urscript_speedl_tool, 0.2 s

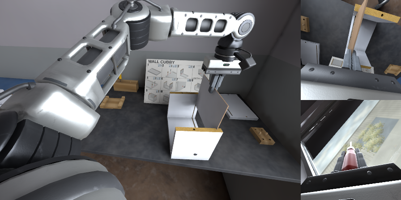R 492 273 -243, 47 -70 -53, 10 65 -76, 27. L 239 233 399, 0 100 4, -100 0 5, 2. Base. Head 46 35. Camera 1310, 0 58 82, 100 0 0

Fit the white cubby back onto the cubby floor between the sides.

speedl(in_tool([0.000, 0.000, 0.000, 0.00, 0.00, 0.00]), a=5) # right
rq_move(216) # right
speedl(in_tool([0.005, -0.001, 0.143, 0.00, 0.00, 0.00]), a=5) # left
rq_move(255) # left
set_base([0.000, 0.000, 0.00])
set_head([0.00, 0.00])
